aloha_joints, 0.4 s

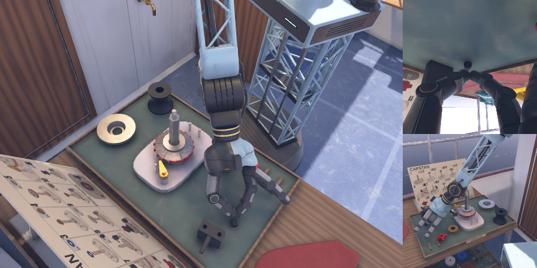R joints -9 54 34 111 140 6 80, 580 525 59, 12 61 -78, -97 23 3, 0, tips 0 -12 176, 30 116 165, 0 8 178, -30 118 163. Torso joints 585. Camera 820 709 699, -33 -51 -79, -88 47 7
[-0.165, 0.939, 0.587, 1.944, 2.444, 0.104, 1.388, 0.00, 0.000, -0.012, 0.176, 0.030, 0.116, 0.165, 0.000, 0.008, 0.178, -0.030, 0.118, 0.163, 0.585]

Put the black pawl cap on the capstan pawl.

[-0.244, 0.908, 0.555, 1.882, 2.481, -0.060, 1.427, 0.19, 0.000, -0.027, 0.176, 0.030, 0.124, 0.158, 0.000, 0.025, 0.178, -0.030, 0.125, 0.157, 0.585]
